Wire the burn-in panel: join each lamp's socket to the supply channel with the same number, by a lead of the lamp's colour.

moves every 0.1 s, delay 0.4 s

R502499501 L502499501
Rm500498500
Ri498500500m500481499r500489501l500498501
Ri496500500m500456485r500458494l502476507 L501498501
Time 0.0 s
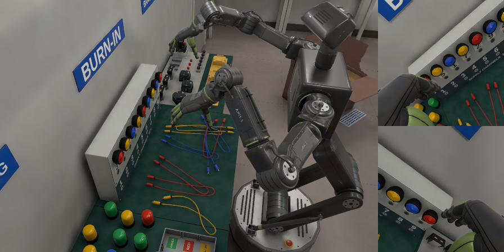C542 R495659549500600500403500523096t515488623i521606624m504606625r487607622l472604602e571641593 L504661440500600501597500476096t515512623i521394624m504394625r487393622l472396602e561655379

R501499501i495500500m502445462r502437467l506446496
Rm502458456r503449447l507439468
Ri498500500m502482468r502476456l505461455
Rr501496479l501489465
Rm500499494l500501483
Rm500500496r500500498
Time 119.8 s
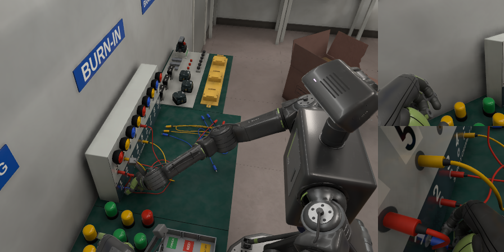C542 R437745429429567482511536593000t516535606i518556609m506545563r490543555l478542551e534693452 L451695352489582555591531472010t518470606i518435608m506456574r490460567l479461559e542671277

R491491497e495489488
R490491496
R489491495
R489491495
hold
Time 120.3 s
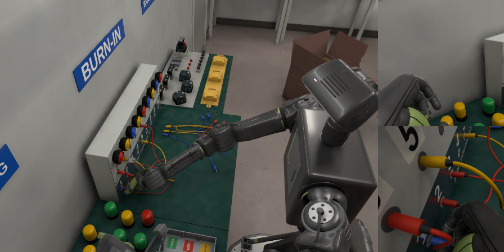C542 R437745429429568482512536592000t514537606i518558610m506545563r490543555l478542551e533691450 L451695352489582555591531472010t518470606i518435608m506456574r490460567l479461559e542671277

R491491495
hold
hold
R496495498500499501500i505477484
R500499500500500500500t506512494i504483489m500500503r500499502l500499501
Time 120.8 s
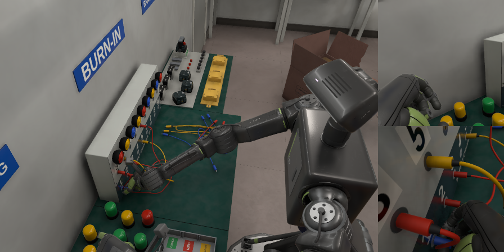C542 R435745429429568483512536592000t513538605i518559610m506545563r490543555l478542551e532689447 L451695352489582555591531472010t518470606i518435608m506456574r490460567l479461559e542671277

R501499500t505501499i501495495m500499506r500499504l501498505
Rt504493503i500505498m500499510r500498508
R505496498t503491503i499506498m500499508r500499506l501499507
R512492497t502491504i499507500r500499505
R521489497t501494500m500500502r500500504
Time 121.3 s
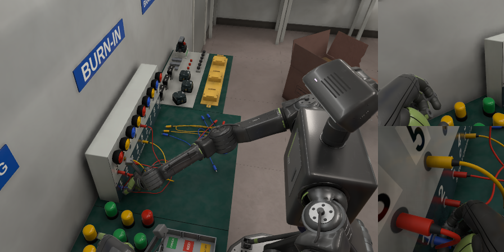C542 R435745429429569483513536592000t514537605i518558609m506544565r490542557l478540552e532690448 L451695351489582555591531473010t518470606i518435608m506456574r490460567l479461559e542671277

R528486496t501498499i500501500r500500505e502503527
R536483494t499501498i500499500m500500501r500500505e505507527
R541480493r500500501e510516521
R543479493r500500499e511517517
R540479496t500501500i500499500r500500498e508510516
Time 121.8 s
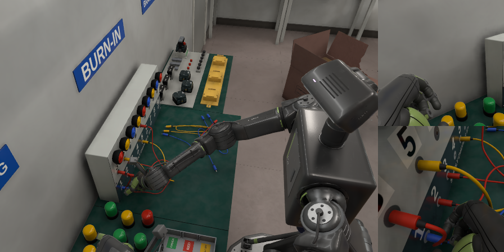C542 R445740427429568483512536593012t518527607i517566608m506543574r490540567l479539559e533692458 L451695351489582555591531473010t518470606i518435608m506456574r490460567l479461559e542671277

R537482502e507506517
R532486510e508504520
R527489519
R524492528e515509526
R519494537e522517526
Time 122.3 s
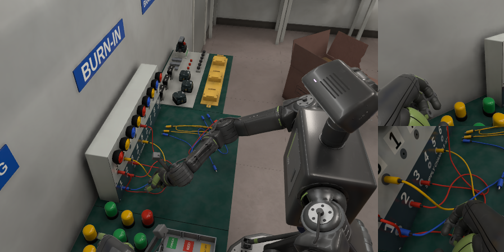C542 R466730425429568483512536592010t517529606i518565608m506543574r490540567l479539559e539698469 L451695351489582555591531472010t518470606i518435608m506456574r490460567l479461559e542671277

R515497544e529523525
R514499549e531518528
R513499552500501500500
R512499553
R512499553501501499500
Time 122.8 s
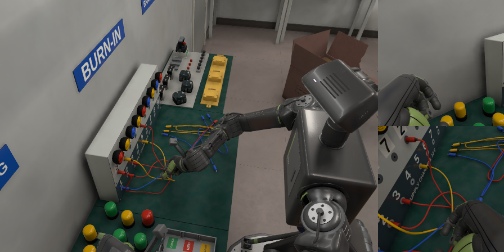C542 R476727443429568483512536592010t517529606i518565608m506543574r490540567l479539559e549705483 L451695352489582555591531472010t518470606i518435608m506456574r490460567l479461559e542671277

R513499552503501496500e523488533
R513499551505502494500e518484529
R512499551507503492500e516485524
R512498551508503491500e515485521
R512498551507503491500e514485519
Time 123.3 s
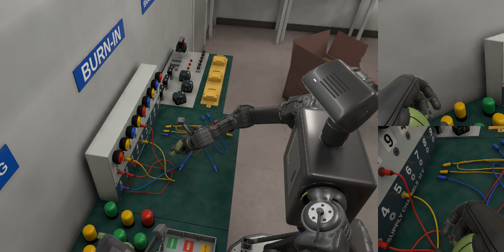C542 R483727472431571486515533593010t517529606i518565608m506543574r490540567l479539559e565705502 L451695352489582555591531472010t518470606i518435608m506456574r490460567l479461559e542671277

R512500550507503492500e514486517
R509503545507502492500e511488513
R504506540506502493500
R498511533505502493500
R492516527505501494500
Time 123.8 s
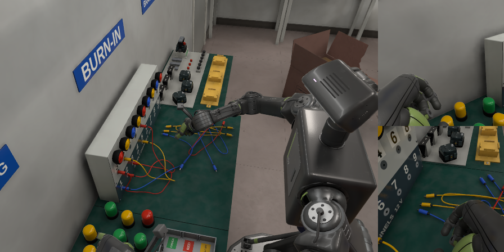C542 R489728496442581498523519595010t517529606i518565608m506543574r490540567l479539559e573697514 L451695352489582555591531472010t518470606i518435608m506456574r490460567l479461559e542671277

R486521521506501494500
R481525515506501494500
R480526509504501495500
R482523506503501497500
R486517503
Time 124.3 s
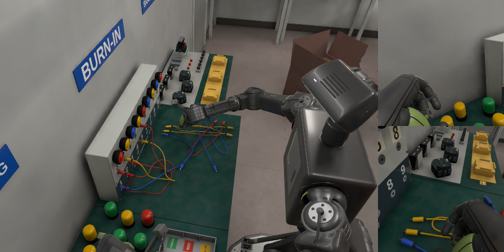C542 R487735514453588508527506596010t517529606i518565608m506543574r490540567l479539559e573695514 L451695352489583555591531472010t518470606i518435608m506456574r490460567l479461559e542671277

R490512501
R496506501
R500501501500500500500
hold
hold
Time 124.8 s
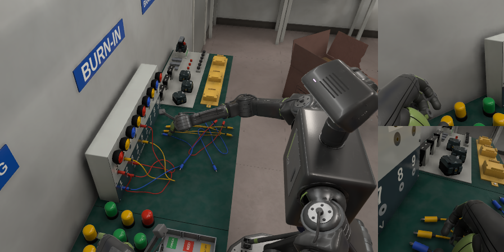C542 R478747517458590512528500596010t517529606i518565608m506543574r490540567l479539559e564699507 L451695352489583555591531472010t518470606i518435608m506456574r490460567l479461559e542671277

hold
hold
R501499499
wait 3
R498500500501500500500e495497498
R495502499503500499500
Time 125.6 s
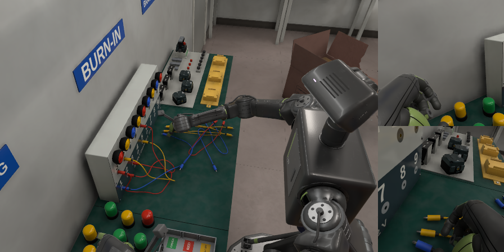C542 R477747517458590512528500596010t517529606i518565608m506543574r490540567l479539559e564699506 L451695352489582555591531472010t518470606i518435608m506456574r490460567l479461559e542671277

R493504499505501499500
R492505499507501498500
R492505499507501498500
R493506499507501498500
R496507500505501499500
R499508501503500500500
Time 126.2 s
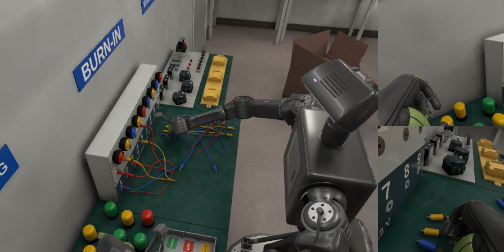C542 R474749517460590519529493595010t517529606i518565608m506543574r490540567l479539559e560699503 L451695352489583555591531472010t518470606i518435608m506456574r490460567l479461559e542671277

R501508501
R501507500
R501504500
hold
R500501498500500500500
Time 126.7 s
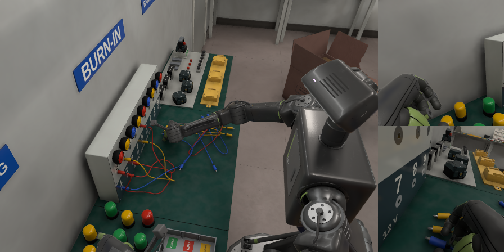C542 R472754517462589526530485594010t517529606i518565608m506543574r490540567l479539559e556700498 L451695352489582555591531472010t518470606i518435608m506456574r490460567l479461559e542671277

R500501496
R499501495
R499501494499500500500
R498502493492501502500
R499503493487501504500
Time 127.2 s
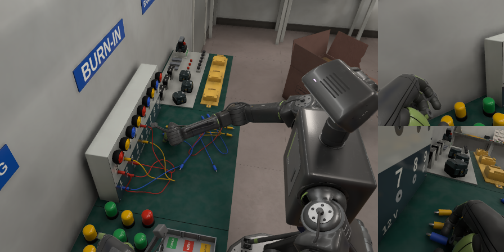C542 R472755516462589527530484594009t518530606i518565608m506543574r490540567l479539559e555701496 L451695352489582555591531472010t518470606i518435608m506456574r490460567l479461559e542671277

R500502496490501503500
Rt499498501
hold
hold
R502500503t499497502
